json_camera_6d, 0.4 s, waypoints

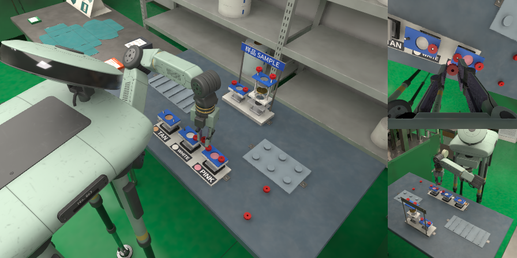R 38 33 995, 1 69 73, 89 33 -32, 23. Base. Camera 899, 0 -68 -73
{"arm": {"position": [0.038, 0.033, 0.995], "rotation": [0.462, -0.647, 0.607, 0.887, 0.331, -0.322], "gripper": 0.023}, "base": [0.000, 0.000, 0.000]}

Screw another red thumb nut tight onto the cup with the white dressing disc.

{"arm": {"position": [-0.007, -0.008, 1.043], "rotation": [-0.263, -0.706, 0.657, 0.965, -0.193, 0.179], "gripper": 0.015}, "base": [0.000, 0.000, 0.000]}
